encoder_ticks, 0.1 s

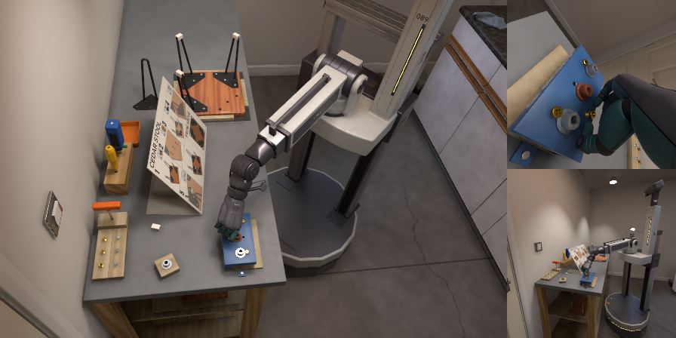R joints 0 82 28 16 -44 -57, 668 34 57, 21 -26 -94, 74 67 -2, 14, tips 17 24 104, 17 70 105, 6 36 84, -8 31 76, -18 32 69. Torso joints 703. Base. Camera 1139 450 1192, -50 -36 -79, -65 76 7
2048,2982,28,2233,1544,1404,14,17,24,104,17,70,105,6,36,84,-8,31,76,-18,32,69,703,0,0,2048

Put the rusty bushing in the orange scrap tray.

2048,2984,28,2233,1542,1405,14,17,24,104,17,71,105,6,36,86,-9,31,77,-18,33,70,703,0,0,2048
